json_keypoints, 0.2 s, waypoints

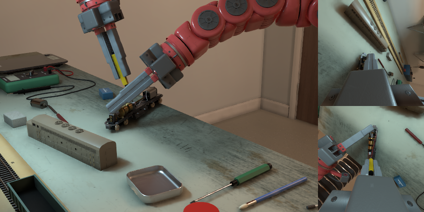R 594 -256 943, -16 32 -93, 45 -82 -36, 10. L 655 -185 899, 79 -23 -57, 43 -45 78, 0. Camera 991 447 1140, -54 -78 -32, -82 58 -3
{"right": {"points": [613.9, -294.0, 1054.9, 587.6, -243.8, 948.1, 601.2, -268.2, 937.5]}, "left": {"points": [560.1, -158.1, 967.7, 659.2, -189.9, 907.2, 650.6, -180.9, 891.6]}}

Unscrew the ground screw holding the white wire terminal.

{"right": {"points": [614.2, -294.0, 1054.9, 590.0, -247.5, 946.5, 599.3, -264.3, 939.2]}, "left": {"points": [560.2, -158.1, 965.9, 659.0, -189.8, 904.8, 650.2, -180.8, 889.3]}}
